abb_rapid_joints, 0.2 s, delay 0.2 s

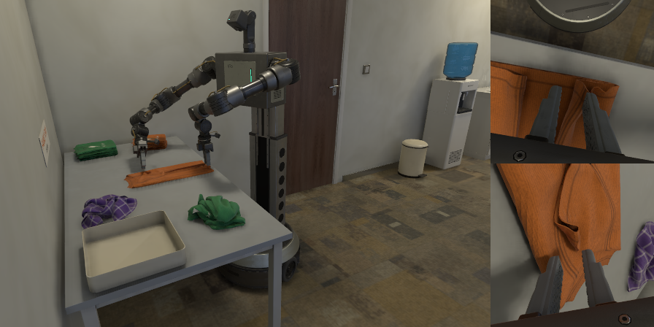R joints 36 51 -51 81 -44 3 121, 569 -318 833, 40 58 -71, 24 68 69, 22. L joints 72 -19 -112 87 -73 -13 -6, 314 -96 823, -4 2 -100, 40 92 0, 24. Torso joints 812. Base. Camera 1463 1148 1454, -71 -60 -36, -64 77 -2
T_ROB_R: MoveAbsJ [36.0,51.1,-51.4,81.2,-44.1,3.3,121.4], vmax, fine, tool0;
T_ROB_R: g_MoveTo 22.4;
T_ROB_L: MoveAbsJ [72.4,-19.4,-112.5,87.3,-73.3,-13.2,-5.7], vmax, fine, tool0;
T_ROB_L: g_MoveTo 24.3;
Set_torso [811.7];
Set_base [0.0,0.0,0.0];

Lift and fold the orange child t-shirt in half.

T_ROB_R: MoveAbsJ [39.9,58.1,-53.1,92.8,-52.8,-3.9,122.0], vmax, fine, tool0;
T_ROB_L: MoveAbsJ [78.9,-16.1,-110.8,94.8,-73.1,-9.5,6.1], vmax, fine, tool0;
Set_torso [812.9];
